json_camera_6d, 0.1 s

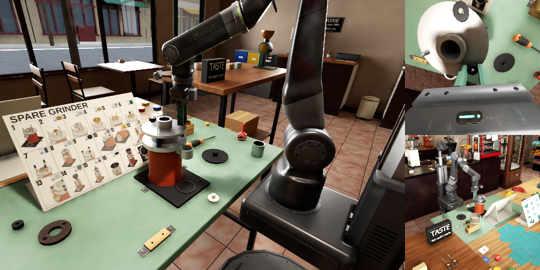R -70 -51 760, -5 90 43, 25 -41 88, 24. Base. Camera 515, 5 -90 -43
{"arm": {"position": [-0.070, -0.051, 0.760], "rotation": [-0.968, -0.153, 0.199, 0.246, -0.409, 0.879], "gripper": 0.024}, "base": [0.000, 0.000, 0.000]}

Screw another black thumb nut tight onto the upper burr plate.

{"arm": {"position": [-0.070, -0.051, 0.760], "rotation": [-0.725, -0.331, 0.604, 0.687, -0.277, 0.672], "gripper": 0.000}, "base": [0.000, 0.000, 0.000]}
